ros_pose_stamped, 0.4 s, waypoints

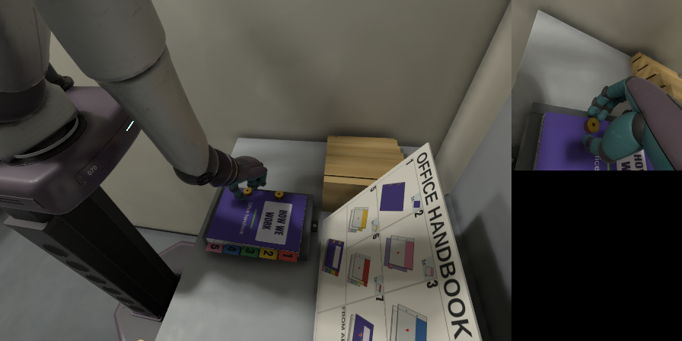R 348 133 62, 0 0 -100, 39 92 0, 27, tips 14 26 124, 24 68 126, 6 67 125, -10 42 59, -21 39 54. Base. Camera 535 -267 586, -25 64 -72, 97 22 -13
pose: {position: {x: 0.3485, y: 0.1326, z: 0.0618}, orientation: {x: -0.197, y: -0.980, z: 0.000, w: 0.002}}
gripper: {position: 0.0267}
thumb: {thumb_x: 0.0143, thumb_y: 0.0256, thumb_z: 0.1243}
index: {index_x: 0.0239, index_y: 0.0675, index_z: 0.1257}
middle: {middle_x: 0.0063, middle_y: 0.0671, middle_z: 0.1253}
ring: {ring_x: -0.0103, ring_y: 0.0416, ring_z: 0.0595}
little: {little_x: -0.0215, little_y: 0.0391, little_z: 0.0536}
base: {forward: 0.0000, left: 0.0000, turn_left: 0.000}

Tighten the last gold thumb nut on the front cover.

pose: {position: {x: 0.3482, y: 0.1338, z: 0.0670}, orientation: {x: -0.146, y: -0.989, z: -0.001, w: 0.002}}
gripper: {position: 0.0262}
thumb: {thumb_x: 0.0148, thumb_y: 0.0262, thumb_z: 0.1243}
index: {index_x: 0.0239, index_y: 0.0674, index_z: 0.1257}
middle: {middle_x: 0.0063, middle_y: 0.0675, middle_z: 0.1252}
ring: {ring_x: -0.0098, ring_y: 0.0401, ring_z: 0.0655}
little: {little_x: -0.0213, little_y: 0.0389, little_z: 0.0578}
